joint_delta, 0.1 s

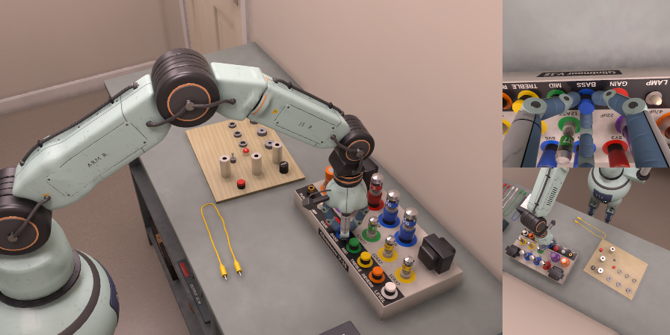R joints 13 49 72 0 53 -68, 599 -150 72, 1 -2 -100, 58 82 -1, 19, tips 0 -18 145, 16 8 146, -15 8 146. Torso joints 308. Base. Camera 84 -777 951, 32 68 -66, 89 -46 -4

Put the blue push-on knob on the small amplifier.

R500500501500499500506t500497500i502502500m498502500
